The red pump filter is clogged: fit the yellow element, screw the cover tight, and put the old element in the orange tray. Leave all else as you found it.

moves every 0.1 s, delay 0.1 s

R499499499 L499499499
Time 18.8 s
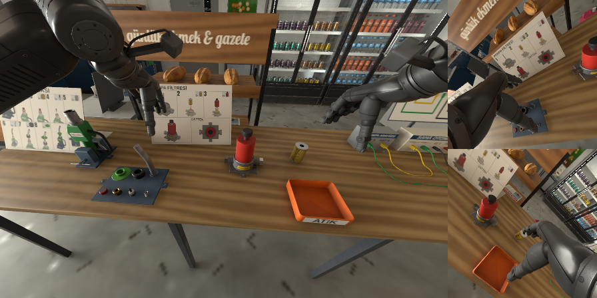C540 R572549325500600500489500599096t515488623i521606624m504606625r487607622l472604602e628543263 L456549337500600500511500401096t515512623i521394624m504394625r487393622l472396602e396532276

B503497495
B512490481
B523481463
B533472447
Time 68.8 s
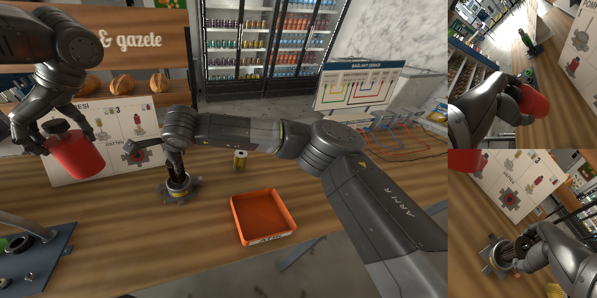C540 R461589336500600499445501583047t515517624i521579625m504579625r488574622l473575609e554549308 L408556320500600500590500544068t515495625i521412625m504412625r488418621l473416609e404500258

R501438499501501500500r500497500
R504438498
R521455492500502500500e513481496
R541477488500503500500e533495499
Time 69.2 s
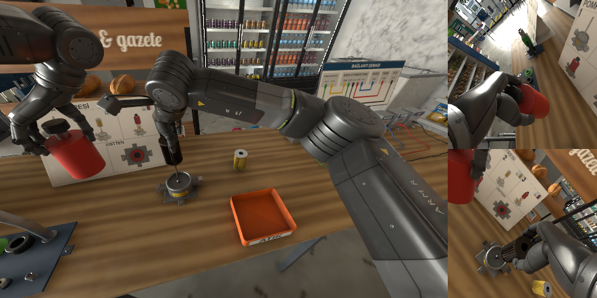C540 R462566336500600500446500584046t515517624i521579625m504578625r488571622l473572609e552536306 L408556320500600500590500544068t515495625i521412625m504412625r488418621l473416609e404500258

R556498485500504500500e550506499
R561509483500504500500e557508495
R562515482499505500500e558511491
R562517481499505500500
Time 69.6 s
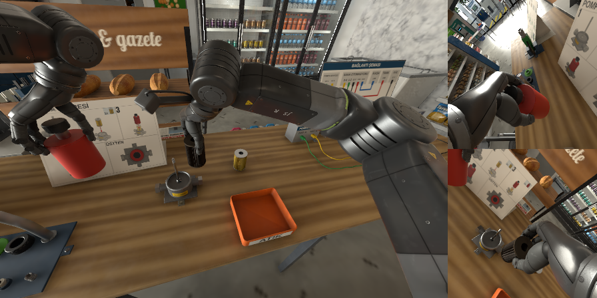C540 R484565329500600501451499587046t515517624i521579625m504578625r488571622l473572609e570536304 L408555320500600500590500544068t515495625i521412625m504412625r488418621l473416609e404500258

R561517482499504500500
R561517482499504499500
R561520482499505499500
R559523483500505500500
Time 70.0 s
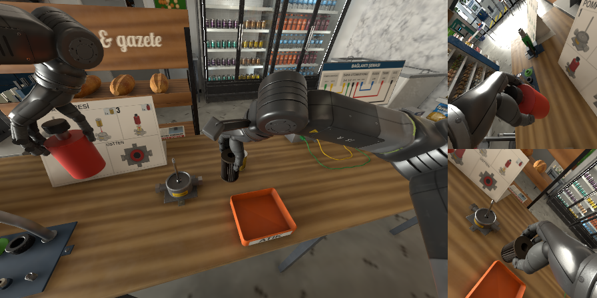C540 R512574322500600500458500591046t515517624i521579625m504578625r488571622l473572609e600544294 L408556320500600500590500544068t515495625i521412625m504412625r488418621l473416609e404500258

R552530484500504500500
R543536486499503499500
R527536491
R513531496
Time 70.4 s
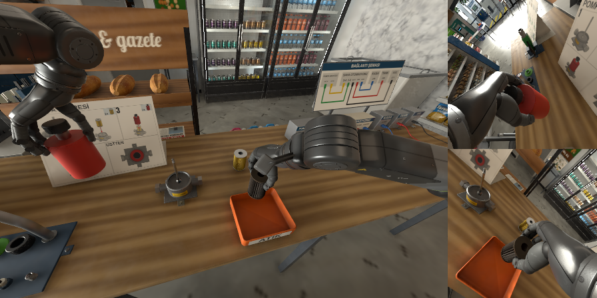C540 R529586317500600500462500592046t515517624i521579625m504578625r488571622l473572609e614551284 L408555320500600500590500544068t515495625i521412625m504412625r488418621l473416609e403500259

R504518498
hold
hold
R500499499
R500501499
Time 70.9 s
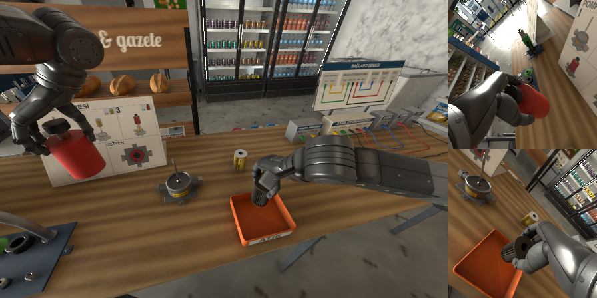C540 R531592316500600500462501592046t515517624i521579625m504578625r488571622l473572609e618555280 L408556320500600500590501544068t515495625i521412625m504412625r488418621l473416609e404500259

R500511499
R500521499
R500523499
R500519499 Lt500465495i499520498r500502500
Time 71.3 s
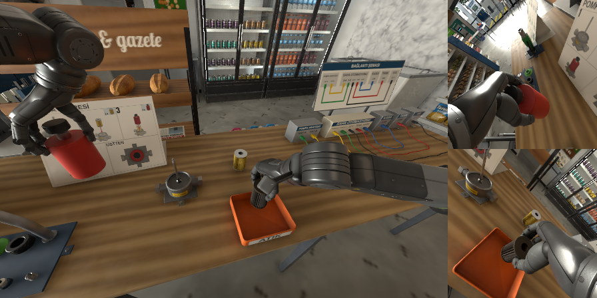C540 R531597316500600499462501592046t515517624i521579625m504578625r488571622l473572609e618557280 L408556320500600500590500544068t515495625i521412625m504412625r488418621l473416609e404500259

R500514499
R500511499
R500509499
R500508499e500501500
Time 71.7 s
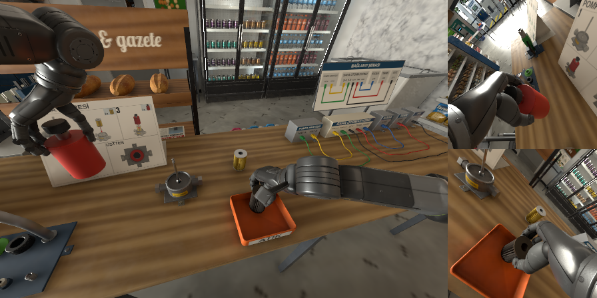C540 R531605316500600499462501592046t515517624i521579625m504578625r488571622l473572609e618561279 L408555320500600500590500544068t514495624i521412625m504412625r488418622l473416609e404500259

R500504499
R500500499
hold
hold
Rt501516497i500489499m500494499
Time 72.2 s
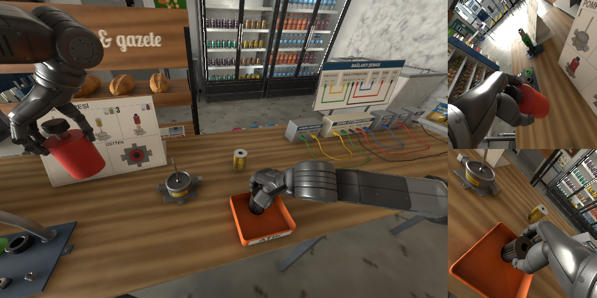C540 R531606316500600500462500592046t515517624i521579625m504578625r488571622l473572609e618561279 L408555320500600500590500544068t514495624i521412625m504412625r488418622l473416609e404500259

R500499499t500499500i500499500m500499500
R500498499i500501500m500501500r500501500l500501500
R500495499t500499500i500502500m500502500r500502500l500502500
R500481499t500499500i500502500m500503500r500503500l500503500
R499466501t500498500i500503500m500503500r500504500l500504500 Lt502465495r500503500
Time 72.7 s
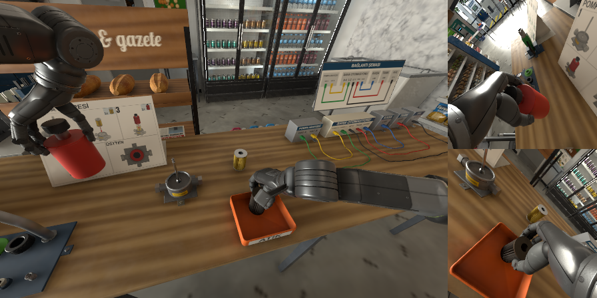C540 R531605316500600499462501592051t515514624i521581625m504580625r488572622l473574609e618560279 L408555320500600500590501544068t514495624i521412625m504412625r488418622l473416609e404500258

R497460513t500490500i500508500m500508500r500512500l500513500
R494464528t500487500i500513500m500512500r500515501l500517499
R491479544r500515500l500515498
R489494554i500504500m500505500r500510499
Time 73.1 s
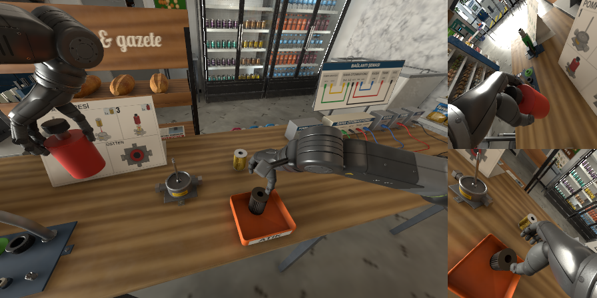C540 R529591324500600500462501592072t515504624i521592626m504590626r488586623l472590609e616555282 L408555320500600500590501544068t514495624i521412625m504412625r487418622l473416609e404500259

R489503559e476501522
R489504558e475500521
R489503557r500501500
R490503553
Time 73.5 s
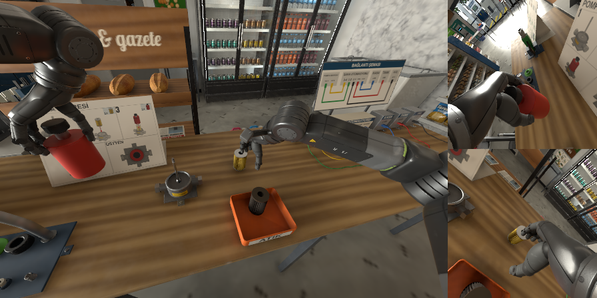C540 R524591349500600498461502592078t515500624i521593626m504593626r488593621l472594607e606554291 L408555320500600500590501544068t514495624i521412625m504412625r487418622l473416609e404500258

R491503546
R493503536
R496502521
R499500508
